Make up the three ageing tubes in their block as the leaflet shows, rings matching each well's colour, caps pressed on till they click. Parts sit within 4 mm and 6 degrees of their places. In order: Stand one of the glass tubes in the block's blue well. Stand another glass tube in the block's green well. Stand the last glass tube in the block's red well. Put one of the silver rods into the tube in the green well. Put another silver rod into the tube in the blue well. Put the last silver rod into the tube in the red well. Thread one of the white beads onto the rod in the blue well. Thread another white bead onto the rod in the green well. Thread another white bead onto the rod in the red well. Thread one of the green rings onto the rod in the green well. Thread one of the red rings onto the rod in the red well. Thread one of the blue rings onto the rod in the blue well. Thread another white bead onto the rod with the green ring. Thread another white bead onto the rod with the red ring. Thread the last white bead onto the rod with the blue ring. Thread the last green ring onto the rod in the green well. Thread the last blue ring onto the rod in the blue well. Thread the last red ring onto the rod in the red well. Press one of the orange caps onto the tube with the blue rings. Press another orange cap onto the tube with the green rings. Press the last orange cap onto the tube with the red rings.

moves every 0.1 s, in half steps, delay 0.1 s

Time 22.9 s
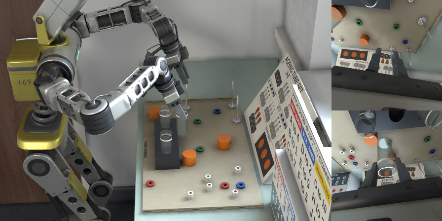C533 R508761637539592507482500598039e449717572 L517751678536593495514500599026e474712748

R450536535 L586516563501500493500
R472530518 L585520562500500494500
R487516507 L585522559498500493500
L584526560500500492500
L584530560500498492500
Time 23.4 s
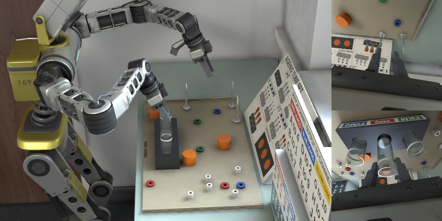C533 R497768645539592507482500598039e450718573 L540755695541591494514500599026e474717754

L579534556498500493500e501520499
L572540549498500493500e504520490
L556544540500500494500
L536546523
L519534509500500497500
